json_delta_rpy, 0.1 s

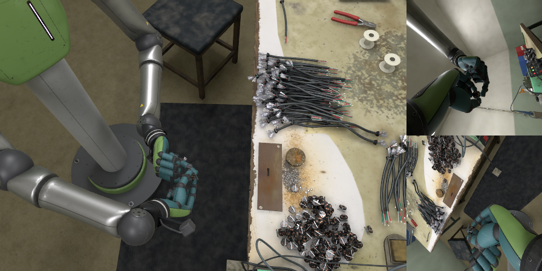R 628 104 214, -48 85 -22, 38 -2 -92, 11, tips 15 28 125, 16 64 126, 6 44 68, -10 41 61, -21 40 55. L 618 108 212, 92 38 6, -31 82 -48, 8, tips 15 -31 125, 15 -64 125, 7 -44 69, -10 -41 61, -21 -40 55. Camera 877 -27 1031, -35 26 -90, 67 74 -5

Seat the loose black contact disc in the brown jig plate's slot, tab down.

{"right": {"grip": 0.14, "thumb": {"thumb_x": 0.4, "thumb_y": -1.5, "thumb_z": 0.1}, "index": {"index_x": 0.1, "index_y": 1.0, "index_z": 0.0}}, "left": {"grip": 0.00}}
